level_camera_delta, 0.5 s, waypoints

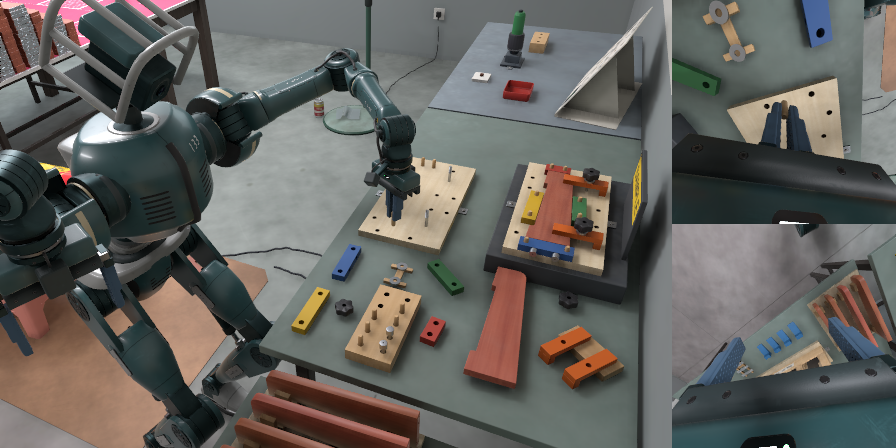R -361 518 497, 1 100 0, 75 -1 66, 110. L 109 735 1014, 0 100 -1, -58 1 81, 9. Base. Camera 1605, -2 60 80, 100 3 0

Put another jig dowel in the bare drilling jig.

R500500500 L530508658501500500491 B500500500
